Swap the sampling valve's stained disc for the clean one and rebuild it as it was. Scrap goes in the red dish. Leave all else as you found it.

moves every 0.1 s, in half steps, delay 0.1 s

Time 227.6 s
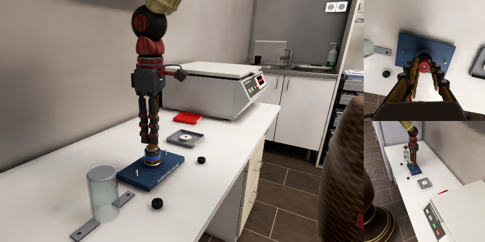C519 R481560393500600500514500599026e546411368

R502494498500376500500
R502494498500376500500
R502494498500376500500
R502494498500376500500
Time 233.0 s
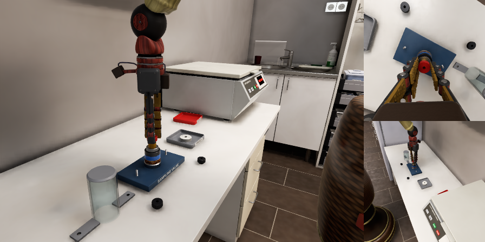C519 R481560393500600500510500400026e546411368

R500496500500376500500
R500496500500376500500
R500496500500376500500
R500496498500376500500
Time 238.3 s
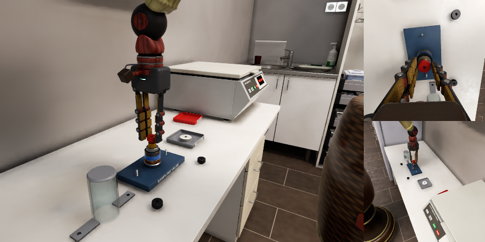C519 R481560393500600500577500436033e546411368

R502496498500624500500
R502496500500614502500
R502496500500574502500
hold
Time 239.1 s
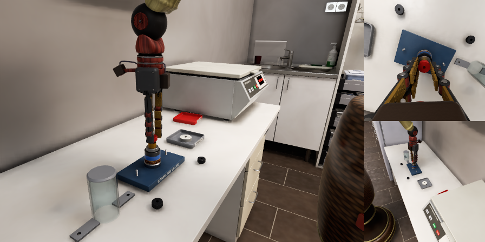C519 R481560393500600500487500401026e546411368

R502496498500450500500
R502496500502402500500
R502496500502378500500
R502496500500376500500
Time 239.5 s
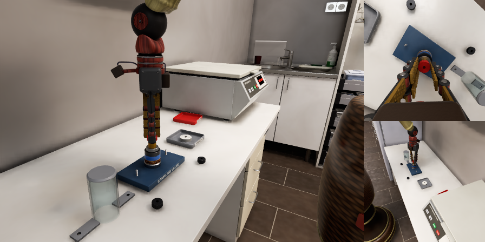C519 R481560393500600500521500402026e546411368

R502496500500376500500
R502496500500376500500
R502496500500376500500
R502496500500376500500
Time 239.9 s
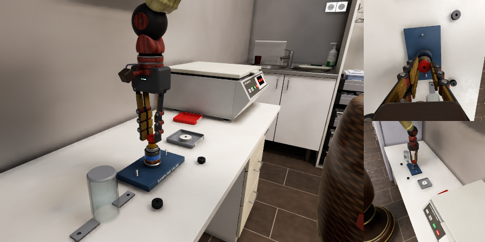C519 R481560393499600500589500455026e546411368

R502496498500376498500
R502496498502376498500
R502496498500376500500
R502498498500376500500
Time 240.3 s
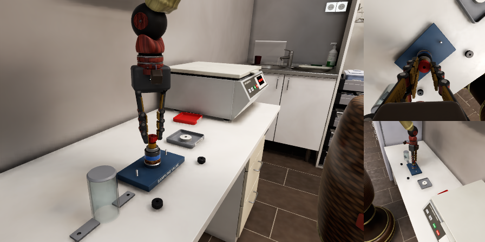C519 R481559393500600500591500542026e546411368

R502498498500376500500
R502498498500376500500
R502498498500376500500
R502498498500376500500
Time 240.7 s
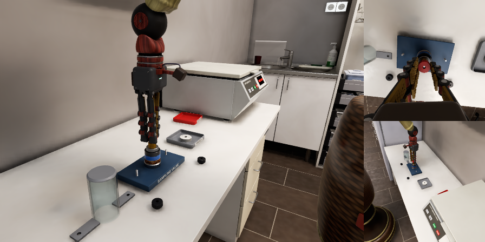C519 R481559393500600500524500597026e546411368

R502498498500376500500
R502498498500376498500
R502498498500376500500
R504498498500376500500
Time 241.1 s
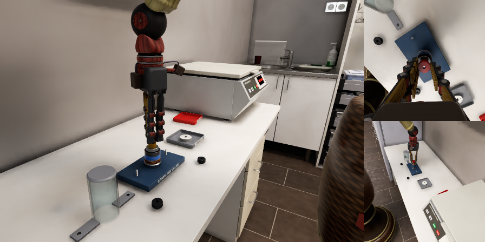C519 R481559393500600500439501580026e546411368

R504498498500378500500
R504498498500378500500
R504498498500376500500
R504498498500376500510
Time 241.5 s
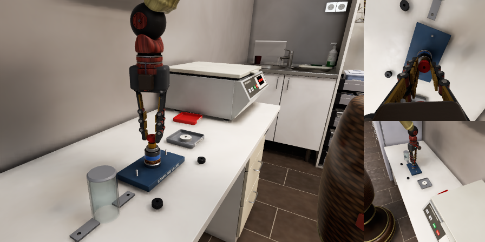C519 R481559393500600500400500503026e546411368

R504498498500376500507
R504498498500384500500
R504498498500426500500
R504498500500470500500
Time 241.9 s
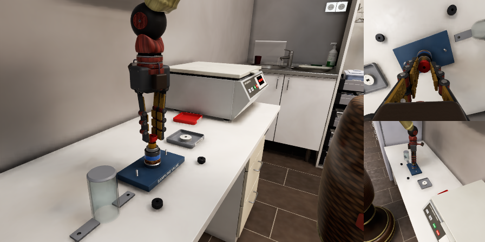C519 R481559393500600500433500425026e546411368

hold
hold
hold
hold
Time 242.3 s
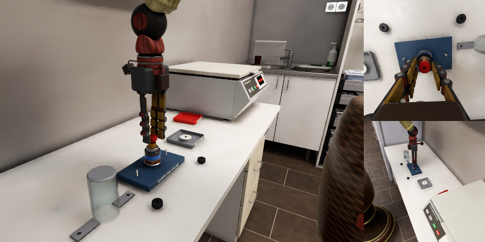C519 R481560393500600500444500417033e546411368

R502496498500550500500
R502496498500600500500
R502496498500622500500
R502496500502624500500
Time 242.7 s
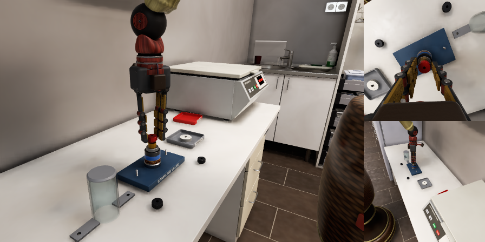C519 R481560393500600500413500450033e546411368

R502496500502624500500
R502496498500624502500
R502496498500624502500
R504496500500624500500
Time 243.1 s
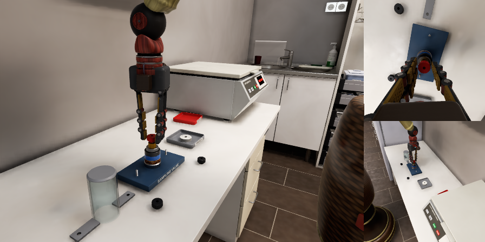C519 R481560393500600500407500537033e546411368

R502496500500624500500
R502498500500624500500
R502498500500624502500
R504496498500624502500
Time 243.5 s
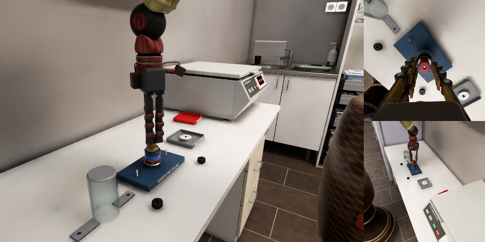C519 R481560393501600500470500596033e546411368

R504494498500624500500
R502496498500622500500
R502496500500622500500
R502496500500624502500
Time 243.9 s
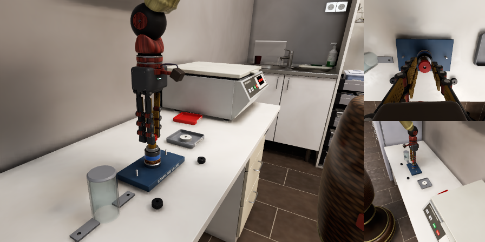C519 R481560393500600500555500583033e546411368

R502496500500624502500
R504496498500624500500
R504496500500624500500
R502496500500624502500
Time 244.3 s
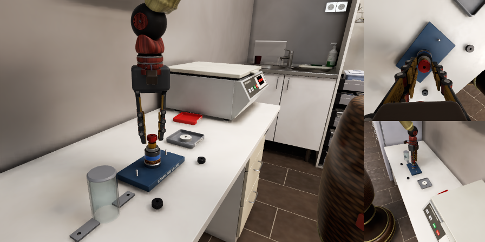C519 R481560393500600500600500508033e546411368

R502496500500624502500
R502496498500624500500
R502496498500624500500
R502496498500624502488
